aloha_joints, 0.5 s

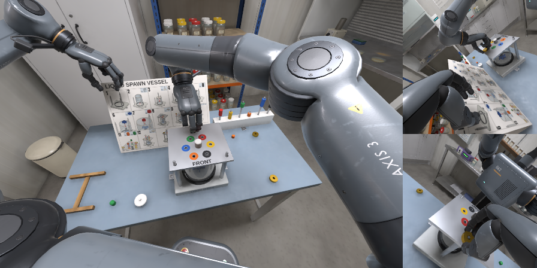R joints 114 6 -94 50 148 -114 -137, 468 102 197, -6 -2 -100, -91 -41 7, 20, tips 15 26 123, 25 63 125, 6 62 124, -13 40 64. L joints 62 95 -57 70 -44 88 102, 523 421 281, 0 0 -100, -34 94 0, 40, tips 16 -18 123, 26 -75 125, 6 -75 125, -13 -40 67. Torso joints 588. Base. Head 10 48. Camera 128 15 541, 66 12 -74, 18 -98 0
[1.075, 1.667, -0.995, 1.219, -0.760, 1.538, 1.785, 0.42, 0.016, -0.018, 0.123, 0.026, -0.075, 0.125, 0.006, -0.075, 0.125, -0.013, -0.040, 0.067, 1.988, 0.099, -1.640, 0.880, 2.588, -1.996, -2.397, 0.21, 0.015, 0.026, 0.123, 0.025, 0.063, 0.125, 0.006, 0.062, 0.124, -0.013, 0.040, 0.064, 0.588, 0.000, 0.000, 0.000, 0.179, 0.839]

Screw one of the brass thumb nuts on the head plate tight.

[1.075, 1.669, -0.994, 1.221, -0.759, 1.538, 1.785, 0.42, 0.017, -0.018, 0.123, 0.026, -0.075, 0.125, 0.006, -0.075, 0.125, -0.013, -0.040, 0.067, 1.801, 0.404, -1.409, 1.198, 2.554, -1.636, -1.676, 0.05, 0.019, 0.049, 0.117, 0.024, 0.051, 0.121, 0.006, 0.052, 0.120, -0.013, 0.040, 0.058, 0.588, 0.000, 0.000, 0.000, 0.179, 0.839]
